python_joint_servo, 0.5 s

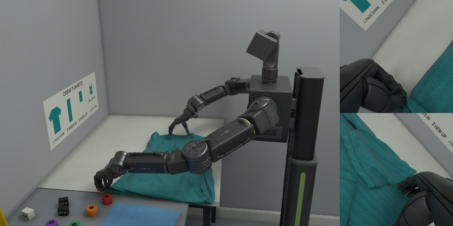R joints 62 61 -79 120 41 -61 56, 498 -203 43, 0 0 -100, 98 20 0, 81, tips 13 -10 103, 17 89 104, 3 89 105, -11 90 102, -23 88 86. L joints 63 44 -65 51 95 -40 -32, 683 353 22, 13 -6 -99, -90 40 -15, 0, tips 12 -32 104, 18 -41 105, 3 -40 106, -11 -38 102, -23 -40 92. Torso joints 653. Base. Camera 105 1427 775, 25 -91 -34, -97 -25 -3
right.servo_j([1.076, 1.065, -1.372, 2.086, 0.722, -1.064, 0.976])
right.gripper.move(0.081)
right.move_thumb(0.013, -0.010, 0.103)
right.move_index(0.017, 0.089, 0.104)
right.move_middle(0.003, 0.089, 0.105)
right.move_ring(-0.011, 0.090, 0.102)
right.move_little(-0.023, 0.088, 0.086)
left.servo_j([1.093, 0.776, -1.139, 0.893, 1.652, -0.700, -0.558])
left.gripper.move(0.000)
left.move_thumb(0.012, -0.032, 0.104)
left.move_index(0.018, -0.041, 0.105)
left.move_middle(0.003, -0.040, 0.106)
left.move_ring(-0.011, -0.038, 0.102)
left.move_little(-0.023, -0.040, 0.092)
torso.move(0.653)
base.move(0.000, 0.000, 0.000)

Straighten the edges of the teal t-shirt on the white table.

right.servo_j([1.063, 1.065, -1.373, 2.076, 0.708, -1.056, 0.990])
right.move_index(0.017, 0.088, 0.104)
left.move_thumb(0.017, -0.064, 0.086)
left.move_index(0.016, -0.023, 0.096)
left.move_middle(0.005, -0.028, 0.100)
